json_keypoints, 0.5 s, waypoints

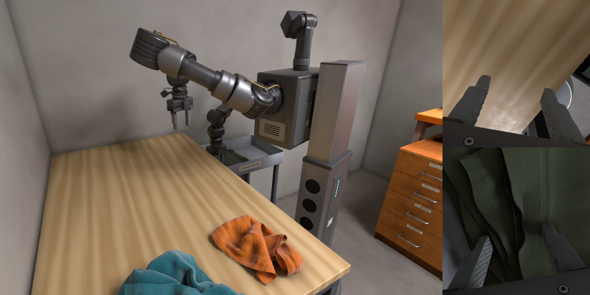R 474 64 665, 0 -1 -100, -26 -97 1, 60. L 414 333 981, 0 -1 -100, 7 -100 1, 61. Base. Camera -457 951 1320, 65 -65 -39, -70 -71 0
{"right": {"points": [474.3, 64.5, 785.1, 484.6, 102.5, 664.8, 463.5, 25.1, 665.4]}, "left": {"points": [413.9, 334.0, 1101.0, 417.0, 292.3, 981.4, 411.2, 373.2, 980.6]}, "base": [0.0, 0.0, 0.000]}

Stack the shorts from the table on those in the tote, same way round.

{"right": {"points": [473.7, 62.8, 783.0, 482.0, 96.6, 662.9, 463.6, 28.7, 663.1]}, "left": {"points": [413.7, 333.9, 1101.2, 416.8, 292.3, 981.6, 411.0, 373.1, 980.7]}}
